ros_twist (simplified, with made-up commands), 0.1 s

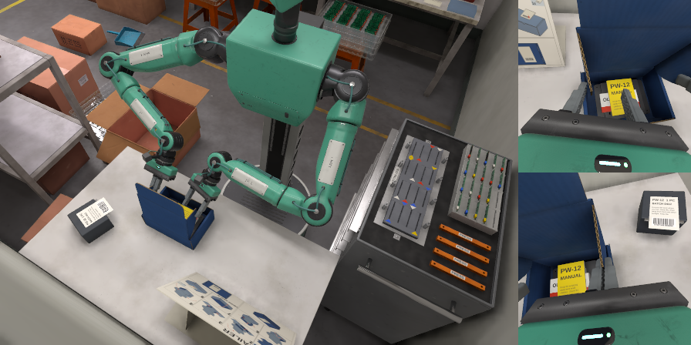R 509 -299 160, 71 -7 -70, -8 -100 1, 2. L 509 -128 170, 67 -23 -70, -33 -94 -1, 60. Base. Camera 955 277 1249, -53 -19 -82, -41 91 5

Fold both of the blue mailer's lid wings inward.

right_twist: {linear: {x: -0.047, y: -0.007, z: -0.045}, angular: {x: -0.06, y: -0.50, z: 0.02}}
right_gripper: {position: 0.000}
left_twist: {linear: {x: -0.055, y: 0.003, z: -0.042}, angular: {x: -0.07, y: -0.16, z: 0.05}}
left_gripper: {position: 0.059}
cmd_vel: {linear: {x: 0.000, y: 0.000}, angular: {z: 0.00}}
